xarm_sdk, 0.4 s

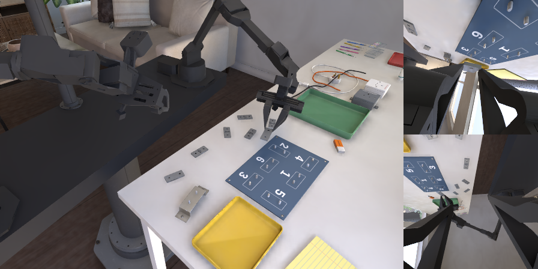R 356 -79 282, -1 70 -71, -99 -9 -8, 57. L 548 221 107, 7 -79 -61, 99 10 -2, 24. Camera 731 -447 613, -43 64 -63, 83 56 1
right.set_servo_cartesian([355.9, -79.3, 282.2, -173.7, 44.4, -80.2])
right.set_gripper_position(734)
left.set_servo_cartesian([547.9, 220.5, 107.3, -178.3, 52.6, 97.1])
left.set_gripper_position(307)

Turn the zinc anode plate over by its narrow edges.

right.set_servo_cartesian([385.0, -76.1, 270.5, -221.0, 39.0, -138.4])
right.set_gripper_position(696)
left.set_servo_cartesian([509.7, 161.5, 158.3, -177.6, 52.6, 94.9])
left.set_gripper_position(178)
